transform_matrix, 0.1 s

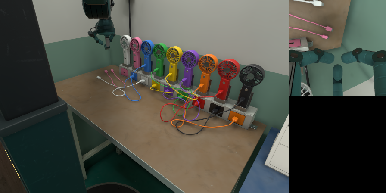R 405 412 178, 20 44 -87, 36 80 48, 16, tips 0 -16 137, 14 8 137, -14 8 136. Base. Camera -181 -419 439, 64 58 -50, 68 -73 1
matrix: -0.911 0.360 0.202 0.405 0.413 0.797 0.441 0.412 -0.002 0.485 -0.875 0.178; gripper: 0.016; thumb: 0.000 -0.016 0.137; index: 0.014 0.008 0.137; middle: -0.014 0.008 0.136
base: 0.000 0.000 0.000

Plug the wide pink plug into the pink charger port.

matrix: -0.911 0.361 0.200 0.406 0.413 0.797 0.441 0.412 -0.001 0.484 -0.875 0.163; index: 0.015 0.008 0.137; middle: -0.014 0.009 0.137
